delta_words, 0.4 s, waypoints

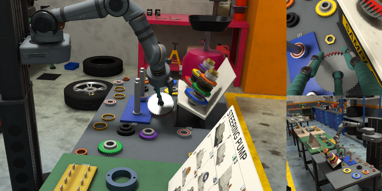R 105 547 1340, 17 82 54, 95 -28 13, 56. Base. Camera 583, 1 38 93, 100 -2 0

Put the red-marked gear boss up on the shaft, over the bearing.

R left 1 up 21 near 4 tipaway 15 ccw 1 tipright 5 close 16 B500500500
